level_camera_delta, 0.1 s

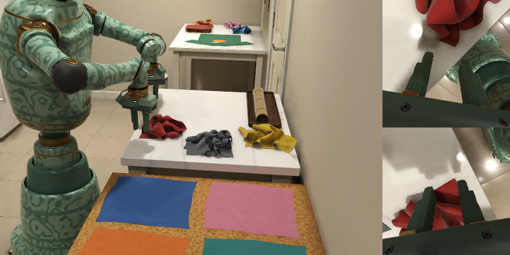R -165 582 1399, 3 100 8, -92 -1 39, 30. L -151 557 1578, 0 99 -13, -92 -6 -40, 35. Base. Camera 1461, 1 38 92, 100 -2 0

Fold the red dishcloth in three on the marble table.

R498503502499510501500 L498502497501485502502 B500500500
